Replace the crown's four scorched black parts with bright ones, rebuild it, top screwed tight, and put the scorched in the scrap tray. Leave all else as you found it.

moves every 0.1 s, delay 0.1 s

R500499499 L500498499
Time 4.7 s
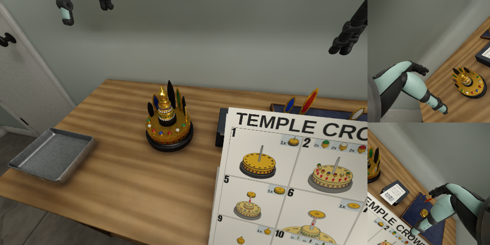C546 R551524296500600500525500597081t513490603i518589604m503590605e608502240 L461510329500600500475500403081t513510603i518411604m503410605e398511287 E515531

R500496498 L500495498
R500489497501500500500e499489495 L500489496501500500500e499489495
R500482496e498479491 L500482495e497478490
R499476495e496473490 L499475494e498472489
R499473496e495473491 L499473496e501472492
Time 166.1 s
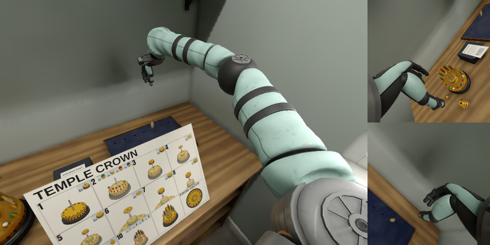C540 R467575408500600499443501582022t512522605i520557605m506556605e532534334 L376562262500600499542499409046t513501604i513420605m505463562e383527162 E465535

hold
hold
hold
hold
hold
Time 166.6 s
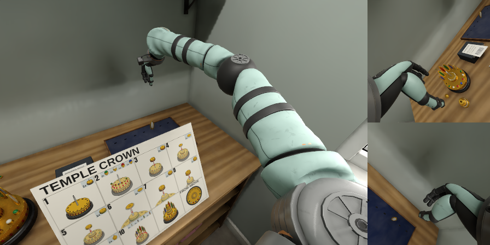C539 R467574409500600500443500582022t512522605i520557605m506556605e534534339 L376563263500600500542500409046t513501604i513420605m505463562e385527169 E465535

hold
hold
hold
hold
R501504500e497507502 L500502501
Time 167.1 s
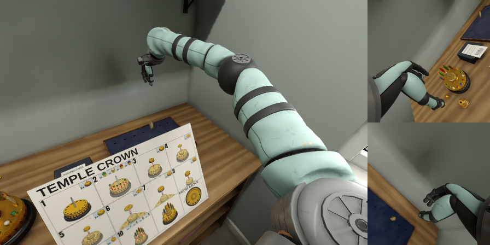C539 R467573409500600500443500582022t512522605i520557605m506556605e534534339 L376562263500600500542500409046t513501604i513420605m505463562e384527168 E465535

R501510501e499517504 L501508502e497511503
R501515501e501526506 L502514501e497518503
R501520500e502529507 L501518500e498521503
R501524499499500500500e503531508 L500522500500500500500e498521503
R501524499e503532508 L500524499e498521503
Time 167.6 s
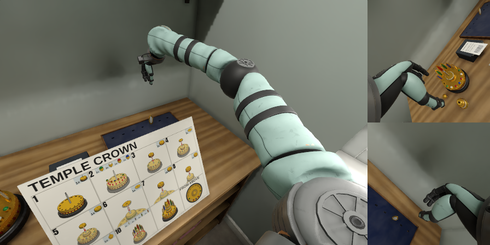C540 R469576406500600500443501582022t512522605i520557605m506556605e537537338 L378564261500600500542500409046t513501604i513420605m505463562e385526165 E465535

R501521499e502529507 L501521499e498520502
R502515499e502522506 L501515499e498517503
R502513499e501520506 L501513499e499515503
R501515499e500522506 L501515499499500499500e499516503
R501516499e501523507 L501516499e499517503
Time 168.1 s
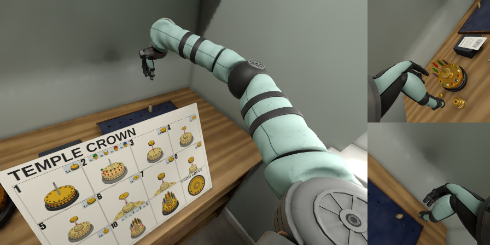C542 R473575402500600499444501583022t512522605i520557605m506556605e543540337 L381563256500600500542499409046t513501604i513420605m505463562e388524161 E465535

R501516499e501523507 L501516500500500500500e500518502
R501518499500500499500e501525507 L501517500e501518502
R501518499e501527508 L501518499e501517502
R501518499e501527508 L501518498e502516502
R501517499e501526508 L501517499e503515502
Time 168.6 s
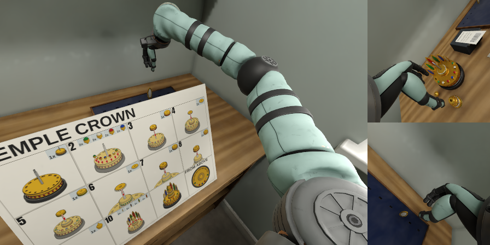C545 R478572395501600499444501583022t512522605i520557605m506556605e551539334 L386560251501600499542499409046t513501604i513420605m505463562e393519155 E465535

R501517499e501527508 L501518499e504514502
R501517499e502528508 L501518499e506513502
R501517499e502529508 L501518498e509511502
R502516499500500501500e502528508 L501516498e511510502
R502511498e501526508 L501512498e512510502
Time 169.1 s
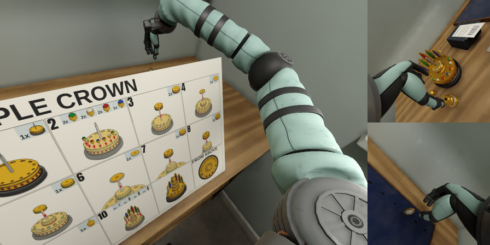C548 R484567388501600499445501583022t512522605i520557605m506556605e559538330 L391555244501600499541499409046t513501604i513420605m505463562e402510148 E465535

R502504497e499520506 L502506497501500500500e512508501
R502498497501500500500e498511503 L502501497e508502501
R501496498 L501498497
R501498498
hold
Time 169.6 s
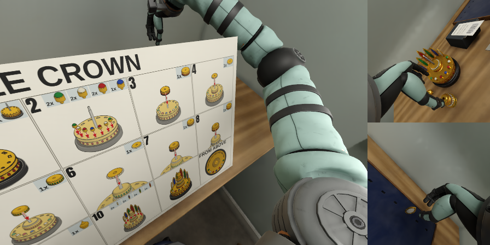C550 R488560384500600501446500584022t512522605i520557605m506556605e563538328 L394549240500600500540500408046t513501604i513420605m505463562e411504144 E465535

L500500500
R499502500t501501500i500499500m500499500
R498508501
R497516501 L501499499500500501500
R496524502500499500500
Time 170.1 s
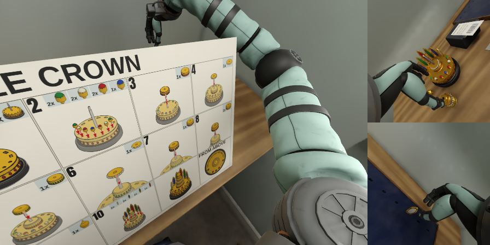C550 R487565384500600500445500584020t513523605i520556605m506556605e562540329 L394550240500600500540500408046t513501604i513420605m505463562e410504145 E465535

R495528502
R497525501
R500520500
R501511499 L501499498
R501503499
